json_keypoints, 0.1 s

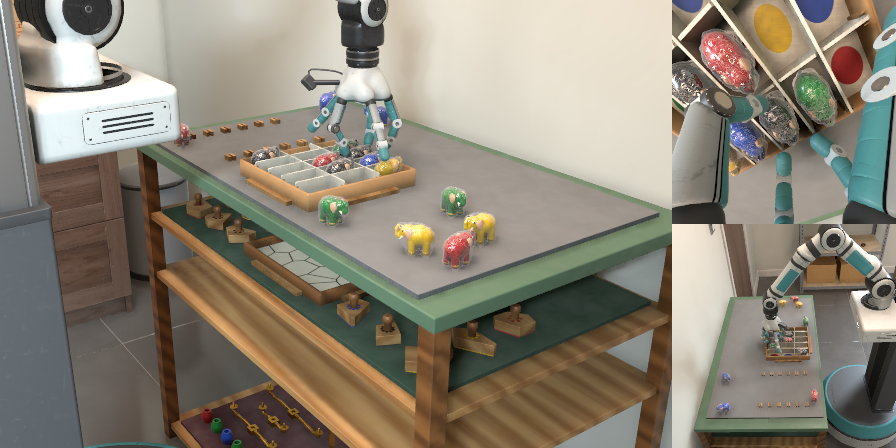R 590 40 63, 0 0 -100, 100 0 0, 60, tips 0 -38 147, 112 -36 130, 22 31 147, -22 31 147, -113 -36 129. Base. Camera -309 -1164 522, 53 76 -38, 82 -57 0
{"arm": {"points": [589.3, 40.1, 183.3, 549.9, 40.0, 63.2, 629.7, 40.2, 63.5], "thumb": [0.0, -38.1, 147.1], "index": [111.9, -36.3, 130.1], "middle": [22.1, 30.7, 147.0], "ring": [-22.3, 30.6, 146.6], "little": [-112.8, -36.2, 129.0]}, "base": [0.0, 0.0, 0.000]}

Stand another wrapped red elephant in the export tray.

{"arm": {"points": [589.4, 39.6, 184.1, 550.1, 39.4, 63.9, 629.9, 39.7, 64.3], "thumb": [0.0, -37.6, 147.0], "index": [113.5, -36.4, 128.5], "middle": [22.0, 30.5, 146.9], "ring": [-22.4, 30.5, 146.6], "little": [-112.9, -36.2, 128.9]}}
